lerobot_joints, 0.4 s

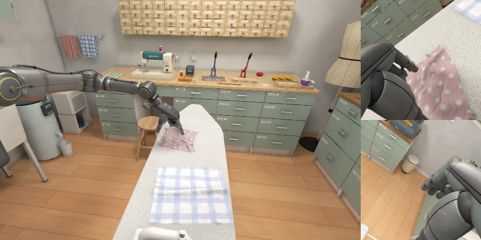R joints 121 7 35 13 -115 27, 708 45 1568, 0 0 -100, 100 0 0, 114, tips 18 -13 147, 25 124 148, 5 125 149, -15 125 145, -33 123 122. L joints -5 76 101 68 -52 12, 524 645 941, -1 -1 -100, -100 0 1, 82, tips 18 12 147, 18 -124 148, 7 -52 88, -12 -48 79, -26 -46 71. Torso joints 772. Camera 686 -169 1469, -11 87 -48, 99 14 1
{"right_j1.pos": 120.9, "right_j2.pos": 6.8, "right_j3.pos": 35.5, "right_j4.pos": 13.4, "right_j5.pos": -115.0, "right_j6.pos": 26.9, "right_grip.pos": 100, "right_thumb_x.pos": 17.7, "right_thumb_y.pos": -12.6, "right_thumb_z.pos": 147.0, "right_index_x.pos": 25.1, "right_index_y.pos": 124.1, "right_index_z.pos": 148.4, "right_middle_x.pos": 4.7, "right_middle_y.pos": 124.6, "right_middle_z.pos": 149.1, "right_ring_x.pos": -14.9, "right_ring_y.pos": 125.1, "right_ring_z.pos": 144.7, "right_little_x.pos": -33.4, "right_little_y.pos": 122.9, "right_little_z.pos": 122.4, "left_j1.pos": -4.7, "left_j2.pos": 75.6, "left_j3.pos": 100.7, "left_j4.pos": 68.3, "left_j5.pos": -52.1, "left_j6.pos": 11.7, "left_grip.pos": 72, "left_thumb_x.pos": 18.0, "left_thumb_y.pos": 12.2, "left_thumb_z.pos": 147.1, "left_index_x.pos": 17.9, "left_index_y.pos": -123.7, "left_index_z.pos": 147.9, "left_middle_x.pos": 7.4, "left_middle_y.pos": -52.0, "left_middle_z.pos": 88.3, "left_ring_x.pos": -11.8, "left_ring_y.pos": -47.9, "left_ring_z.pos": 78.6, "left_little_x.pos": -25.6, "left_little_y.pos": -46.3, "left_little_z.pos": 71.3, "t1.pos": 771.6}

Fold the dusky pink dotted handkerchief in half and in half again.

{"right_j1.pos": 120.9, "right_j2.pos": 6.7, "right_j3.pos": 35.6, "right_j4.pos": 13.4, "right_j5.pos": -115.1, "right_j6.pos": 26.9, "right_grip.pos": 100, "right_thumb_x.pos": 17.7, "right_thumb_y.pos": -12.6, "right_thumb_z.pos": 147.0, "right_index_x.pos": 25.1, "right_index_y.pos": 124.1, "right_index_z.pos": 148.4, "right_middle_x.pos": 4.7, "right_middle_y.pos": 124.6, "right_middle_z.pos": 149.1, "right_ring_x.pos": -14.9, "right_ring_y.pos": 125.1, "right_ring_z.pos": 144.7, "right_little_x.pos": -33.4, "right_little_y.pos": 122.9, "right_little_z.pos": 122.4, "left_j1.pos": -5.7, "left_j2.pos": 77.6, "left_j3.pos": 99.1, "left_j4.pos": 71.4, "left_j5.pos": -50.2, "left_j6.pos": 9.7, "left_grip.pos": 72, "left_thumb_x.pos": 18.1, "left_thumb_y.pos": 12.2, "left_thumb_z.pos": 147.5, "left_index_x.pos": 17.8, "left_index_y.pos": -123.7, "left_index_z.pos": 148.1, "left_middle_x.pos": 7.4, "left_middle_y.pos": -51.9, "left_middle_z.pos": 88.3, "left_ring_x.pos": -11.9, "left_ring_y.pos": -48.1, "left_ring_z.pos": 78.0, "left_little_x.pos": -25.4, "left_little_y.pos": -46.3, "left_little_z.pos": 71.4, "t1.pos": 771.6}
